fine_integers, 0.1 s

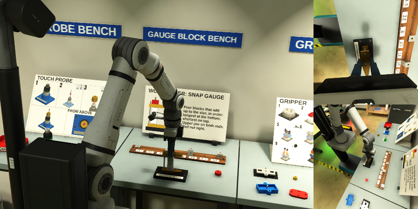R 520 -151 106, 0 0 -100, 100 4 0, 23. Camera -891 -437 847, 91 23 -35, 25 -97 3
52035,-15136,10601,21810,22611,-17,2342

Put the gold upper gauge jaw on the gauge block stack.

52045,-15130,10457,21824,22621,-25,4242
